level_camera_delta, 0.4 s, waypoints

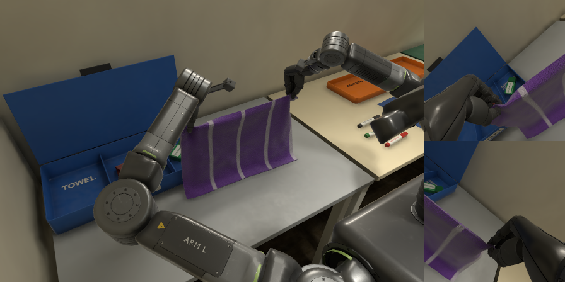R 255 512 861, -2 100 4, -53 -4 85, 0, tips 14 38 124, 21 50 126, 2 48 125, -13 47 122, -28 49 109. L -81 511 689, -2 100 4, 38 5 -93, 0, tips 13 -37 124, 22 -50 125, 1 -50 126, -12 -46 122, -28 -49 109. Base. Camera 777, -2 64 77, 100 3 0

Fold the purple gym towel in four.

R494443493501498502500t505528487i497480491m503492495r500500500l500501500 L496443486500500500500t506469485i496518491m503511494r500500500l500500500 B501500500
